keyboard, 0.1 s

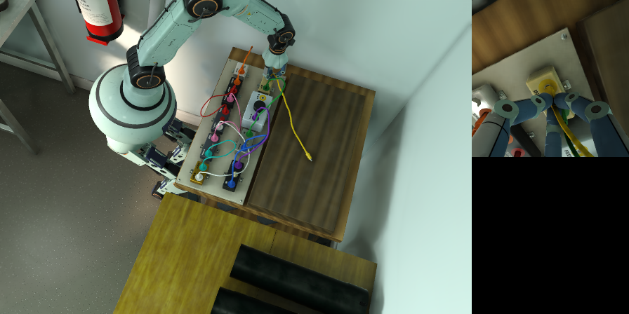R 237 1333 988, 1 100 1, 28 1 -96, 5, tips 0 -6 146, 8 10 148, -8 10 148. Base. Camera 2196, 7 90 43, 100 -8 0

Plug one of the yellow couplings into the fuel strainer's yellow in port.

> f2 x5 thumb 0 -5 1 index 3 -1 0
